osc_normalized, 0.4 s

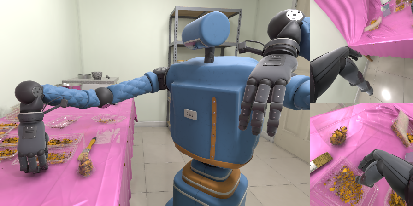R 700 -286 23, -22 -34 -91, 49 77 -41, 25, tips 17 25 124, 25 65 125, 6 67 124, -14 66 121. L 459 251 224, 0 0 -100, -100 0 0, 96, tips 17 13 122, 29 -106 123, 6 -107 125, -18 -107 121. Camera 879 317 335, -75 -62 -22, -64 77 1

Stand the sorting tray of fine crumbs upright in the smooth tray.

[0.001, 0.002, -0.016, 0.000, 0.000, 0.000, 0.77, 0.000, 0.031, 0.000, -0.004, -0.038, 0.000, 0.000, -0.039, 0.000, 0.010, -0.046, 0.000, 0.000, 0.001, 0.000, 0.000, 0.000, 0.000, -1.00, 0.000, 0.000, 0.000, 0.000, 0.000, 0.000, 0.000, 0.000, 0.000, 0.000, 0.000, 0.000]
